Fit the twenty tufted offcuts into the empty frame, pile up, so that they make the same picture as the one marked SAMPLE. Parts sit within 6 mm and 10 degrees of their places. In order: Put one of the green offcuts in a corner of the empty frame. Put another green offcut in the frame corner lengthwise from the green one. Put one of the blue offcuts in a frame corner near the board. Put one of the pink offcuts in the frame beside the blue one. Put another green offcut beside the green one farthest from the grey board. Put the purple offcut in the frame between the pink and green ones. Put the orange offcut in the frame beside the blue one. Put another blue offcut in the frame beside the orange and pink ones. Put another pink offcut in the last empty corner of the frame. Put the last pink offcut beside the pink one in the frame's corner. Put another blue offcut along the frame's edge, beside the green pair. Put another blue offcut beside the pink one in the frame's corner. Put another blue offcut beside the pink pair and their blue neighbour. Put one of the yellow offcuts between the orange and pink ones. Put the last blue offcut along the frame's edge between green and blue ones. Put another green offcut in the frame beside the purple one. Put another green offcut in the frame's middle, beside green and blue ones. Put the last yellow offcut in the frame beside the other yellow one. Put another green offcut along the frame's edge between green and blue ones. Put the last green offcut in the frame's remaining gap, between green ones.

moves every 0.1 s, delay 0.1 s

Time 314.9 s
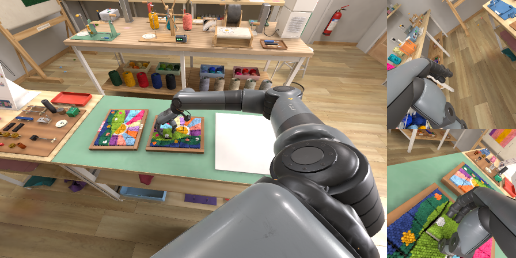C550 R466647363500600498401499487042t517516623i526574625m506575625r486542556e565571330 L343581259500600500599500514096t517513622i529394623m506393625r482393621e388530172 E469550

hold
R500501500500500500500
hold
hold
R500499499501500500500t500508499i500496499m500496499
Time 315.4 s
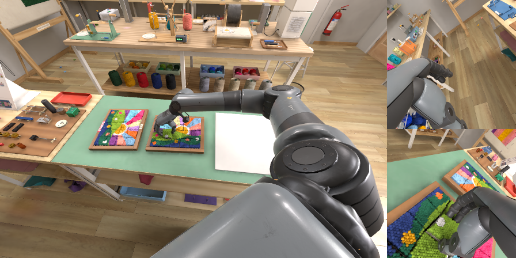C550 R466648363500600499401500487042t517516623i526574625m506575625r487542556e564571331 L343581259500600500599500514096t517513622i529394623m506393625r482393621e388530172 E469550

Rt500503500i500499500m500499500
Rt500499500i500501500m500501500
Rt500499500i500501500m500501500
R500499500t500498500i500502500m500502500
R500497500t500498500i500503500m500502500
R500494500t500495500i501507500m500506500r500499502
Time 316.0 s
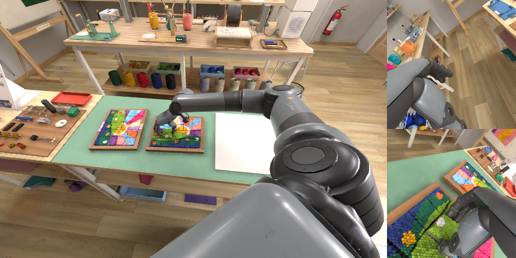C550 R466648363500600500401500487045t517514623i526576625m506577625r486542556e565570331 L343581259500600500599500514096t517513622i529394623m506393625r482393621e388530172 E469550

R500489500t500490500i501511500m500511500r500499505
R500482500t500486500i501515500m500516500r500498506
R500478499t500483500i501513500m500518500r500499506
R497482495500502500500t500485499i502517499m500518499r500499505
R494487492500504500500t500488498i501513499m500514500r500500504
